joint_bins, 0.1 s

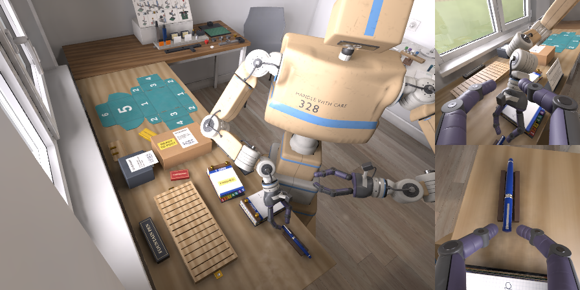R joints 33 27 -54 104 -44 -44 151, 412 -52 29, 42 50 -76, 77 -64 0, 24, tips 0 -21 145, 0 20 146. L joints 57 38 -58 107 -41 19 143, 368 -3 271, -5 -97 -23, -99 8 -11, 29, tips 0 23 146, 0 -23 147. Torso joints 430. Base. Camera 926 -235 914, -68 -13 -72, -25 96 7

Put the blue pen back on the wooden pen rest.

134 134 133 141 107 133 145 48 128 128 128 128 128 128 128 128 128 128 128 128 128 60 128 128 128 128 128 128 128 128 128 128
